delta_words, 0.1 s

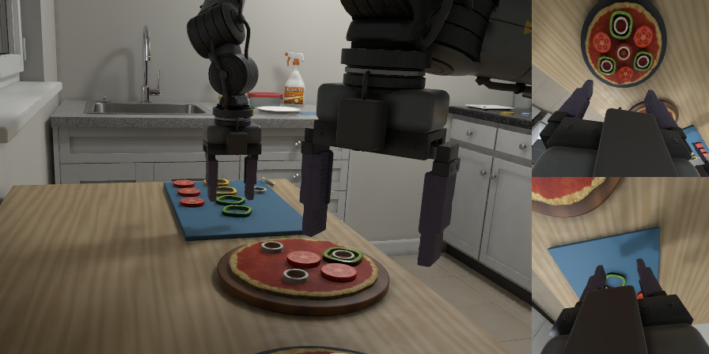R -52 249 925, 0 100 0, -96 0 -28, 57. L 94 146 431, 0 100 0, -83 0 56, 94. Base. Camera 1180, 1 23 97, 100 -4 0

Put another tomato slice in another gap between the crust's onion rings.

R left 32 away 46 tipaway 0 L right 0 B500500500
